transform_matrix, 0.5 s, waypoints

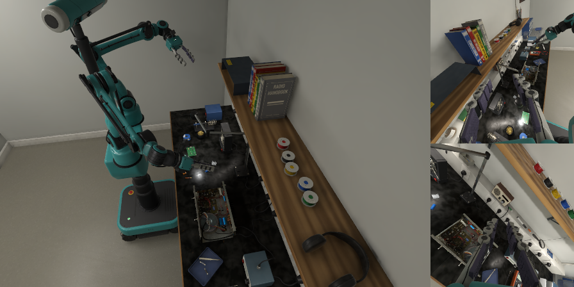R 472 -518 435, 81 9 -58, 40 -82 42, 23. L 456 90 655, 47 -75 -46, -85 -53 -1, 50. Camera 379 -1183 1278, 13 69 -72, 98 -18 0
right matrix: 0.437 0.395 0.808 0.472 0.570 -0.817 0.091 -0.518 0.696 0.421 -0.582 0.435; gripper: 0.023
left matrix: 0.232 -0.850 0.473 0.456 -0.393 -0.527 -0.754 0.090 0.890 -0.011 -0.456 0.655; gripper: 0.050

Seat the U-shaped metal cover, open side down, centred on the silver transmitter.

right matrix: 0.240 0.599 0.764 0.499 0.776 -0.591 0.219 -0.369 0.583 0.541 -0.607 0.507
left matrix: 0.184 -0.862 0.472 0.468 -0.466 -0.499 -0.731 0.114 0.866 -0.086 -0.493 0.647
